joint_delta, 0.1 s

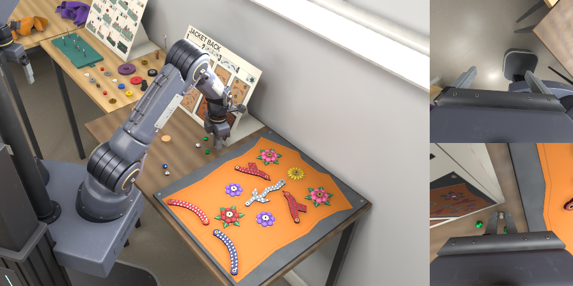R joints 16 39 -8 95 -20 40 43, 466 -369 17, 0 1 -100, -77 -64 0, 16. L joints -22 -4 -23 110 -23 75 5, 340 300 259, 0 0 -100, 0 -100 0, 110. Torso joints 501. Base. Camera -644 -695 1086, 71 21 -68, 29 -96 0

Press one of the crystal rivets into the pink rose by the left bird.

R500500500498500501500484 B500500500
